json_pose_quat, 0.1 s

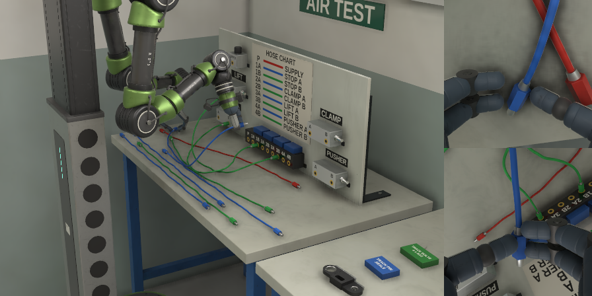R 384 -178 1055, 42 18 -89, 35 87 34, 3, tips 0 -9 127, 12 11 131, -12 12 132. L 417 427 852, 16 0 -99, -85 51 -14, 23, tips 0 20 128, 12 -20 131, -12 -20 131. Base. Camera -659 -2025 1776, 44 83 -35, 88 -47 -1
{"right": {"position": [0.384, -0.178, 1.055], "rotation": [0.189, 0.211, 0.949, 0.137], "gripper": 0.003, "thumb": [0.000, -0.009, 0.127], "index": [0.012, 0.011, 0.131], "middle": [-0.012, 0.012, 0.132]}, "left": {"position": [0.417, 0.427, 0.852], "rotation": [0.068, -0.495, 0.865, -0.039], "gripper": 0.023, "thumb": [0.000, 0.020, 0.128], "index": [0.012, -0.020, 0.131], "middle": [-0.012, -0.020, 0.131]}, "base": [0.000, 0.000, 0.000]}

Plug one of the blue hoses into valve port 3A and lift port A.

{"right": {"gripper": 0.000, "thumb": [0.000, 0.006, 0.117], "index": [0.012, -0.003, 0.122], "middle": [-0.012, -0.004, 0.121]}, "left": {"position": [0.417, 0.427, 0.850], "rotation": [0.068, -0.495, 0.865, -0.041], "gripper": 0.014, "thumb": [0.000, 0.016, 0.129], "index": [0.012, -0.015, 0.131], "middle": [-0.012, -0.016, 0.130]}}
